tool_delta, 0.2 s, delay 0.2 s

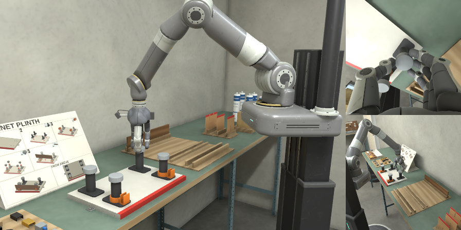R -142 414 1340, -1 100 3, 1 -3 100, 43, tips 0 -32 176, 30 22 177, 0 35 179, -30 23 177. Base. Camera 535, 0 20 98, 100 -1 0

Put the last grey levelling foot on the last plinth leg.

R502501501499497609485t500512497i500500500m500484497r500499500 B500500500
